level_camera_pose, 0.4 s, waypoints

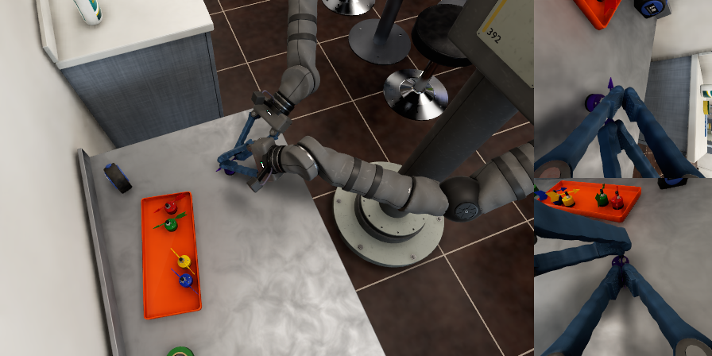R -64 845 476, -63 55 -55, -65 1 76, 0. L -100 824 445, -80 54 27, -31 -74 60, 0. Camera 884, 1 90 43, 100 -1 0
R484711369437555445435501576000 L475706361420554527469426560000

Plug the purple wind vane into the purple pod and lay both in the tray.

R484713369437555445435501576000 L475710361420554526469426560000
